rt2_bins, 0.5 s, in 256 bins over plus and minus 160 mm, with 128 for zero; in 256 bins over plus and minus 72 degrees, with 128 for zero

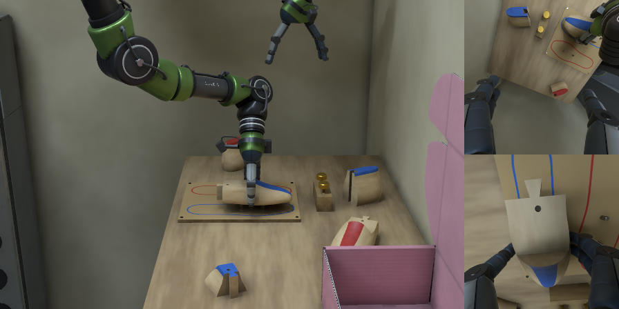R 490 -153 54, -1 0 -100, 34 94 0, 76, tips 0 -45 145, 12 45 147, -12 49 147. L 670 6 340, -1 0 -100, -100 0 1, 126, tips 0 75 145, 12 -74 147, -12 -74 147. Base. Camera 22 -1516 669, 28 90 -34, 95 -30 -2

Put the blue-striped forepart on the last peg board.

0 129 129 127 128 128 128 132 128 128 128 128 128 128 128 128 128 129 128 128 128 128 128 0 128 128 128 128 128 128 128 128 128 128 128 128
